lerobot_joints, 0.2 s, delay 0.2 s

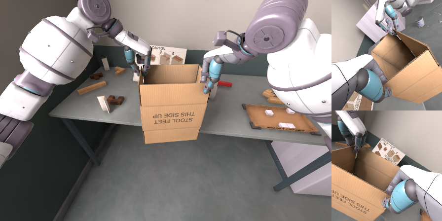R joints 79 50 -28 133 60 -105 57, 606 -202 1146, 1 13 -99, 100 1 1, 0, tips 21 48 153, 25 67 155, 9 55 79. L joints 95 28 -45 93 85 -90 -37, 761 29 1141, 17 1 -98, 0 100 1, 0, tips 22 -49 153, 25 -68 155, 9 -56 78. Torso joints 452. Base. Head -7 43. Camera 212 -10 1414, 73 -9 -68, -12 -99 0
{"right_j1.pos": 78.8, "right_j2.pos": 49.9, "right_j3.pos": -27.9, "right_j4.pos": 132.6, "right_j5.pos": 59.5, "right_j6.pos": -104.7, "right_j7.pos": 57.3, "right_grip.pos": 0, "right_thumb_x.pos": 21.5, "right_thumb_y.pos": 48.4, "right_thumb_z.pos": 152.6, "right_index_x.pos": 24.7, "right_index_y.pos": 67.1, "right_index_z.pos": 154.5, "right_middle_x.pos": 8.9, "right_middle_y.pos": 55.4, "right_middle_z.pos": 78.8, "left_j1.pos": 95.3, "left_j2.pos": 27.7, "left_j3.pos": -44.5, "left_j4.pos": 92.7, "left_j5.pos": 85.0, "left_j6.pos": -89.5, "left_j7.pos": -37.3, "left_grip.pos": 0, "left_thumb_x.pos": 21.7, "left_thumb_y.pos": -49.0, "left_thumb_z.pos": 152.9, "left_index_x.pos": 24.6, "left_index_y.pos": -67.6, "left_index_z.pos": 154.9, "left_middle_x.pos": 8.8, "left_middle_y.pos": -55.6, "left_middle_z.pos": 78.2, "t1.pos": 451.7, "forward.pos": 0.0, "left.pos": 0.0, "turn_left.pos": 0.0, "pan.pos": -6.9, "tilt.pos": 42.7}

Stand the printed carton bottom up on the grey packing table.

{"right_j1.pos": 78.9, "right_j2.pos": 50.0, "right_j3.pos": -27.7, "right_j4.pos": 132.8, "right_j5.pos": 59.8, "right_j6.pos": -104.8, "right_j7.pos": 57.4, "right_grip.pos": 0, "right_thumb_x.pos": 21.7, "right_thumb_y.pos": 58.2, "right_thumb_z.pos": 149.5, "right_index_x.pos": 26.4, "right_index_y.pos": 56.0, "right_index_z.pos": 150.5, "right_middle_x.pos": 8.9, "right_middle_y.pos": 55.4, "right_middle_z.pos": 78.6, "left_j1.pos": 95.3, "left_j2.pos": 27.7, "left_j3.pos": -44.5, "left_j4.pos": 93.0, "left_j5.pos": 85.0, "left_j6.pos": -89.6, "left_j7.pos": -37.2, "left_grip.pos": 0, "left_thumb_x.pos": 23.4, "left_thumb_y.pos": -59.0, "left_thumb_z.pos": 149.8, "left_index_x.pos": 26.3, "left_index_y.pos": -57.8, "left_index_z.pos": 151.4, "left_middle_x.pos": 8.8, "left_middle_y.pos": -55.6, "left_middle_z.pos": 78.1, "t1.pos": 451.8, "forward.pos": 112.2, "left.pos": 19.2, "turn_left.pos": -2.2, "pan.pos": -6.9, "tilt.pos": 42.8}
